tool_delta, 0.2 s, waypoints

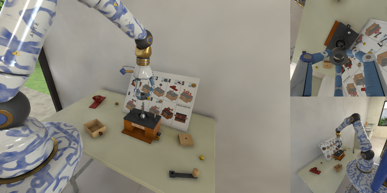R -7 295 583, -1 100 -1, 43 1 90, 44, tips 0 -30 146, 26 15 146, -26 15 146. Base. Camera 530, 2 47 88, 100 -3 0

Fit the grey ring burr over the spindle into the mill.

R497514520499500502485t500515495i481489492m518489492 B500500500
